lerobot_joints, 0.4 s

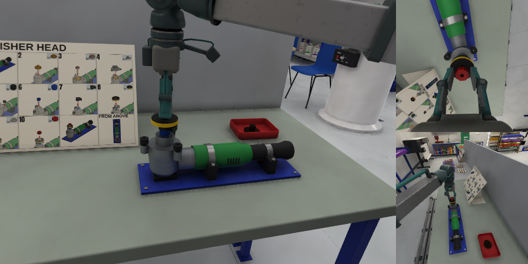R joints 38 95 224 224 0 -95 153, 761 -562 185, 0 -1 -100, 20 98 -1, 36. Torso joints 687. Base. Camera 846 -4 403, -25 -86 -44, -97 25 7
{"j1.pos": 38.3, "j2.pos": 95.4, "j3.pos": 224.5, "j4.pos": 224.5, "j5.pos": -0.2, "j6.pos": -95.1, "j7.pos": 153.2, "grip.pos": 38, "t1.pos": 686.6, "forward.pos": 0.0, "left.pos": 0.0, "turn_left.pos": 0.0}

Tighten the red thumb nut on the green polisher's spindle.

{"j1.pos": 38.3, "j2.pos": 99.3, "j3.pos": 221.4, "j4.pos": 221.4, "j5.pos": -0.1, "j6.pos": -99.2, "j7.pos": 148.9, "grip.pos": 72, "t1.pos": 686.6, "forward.pos": -0.2, "left.pos": 0.0, "turn_left.pos": 0.0}
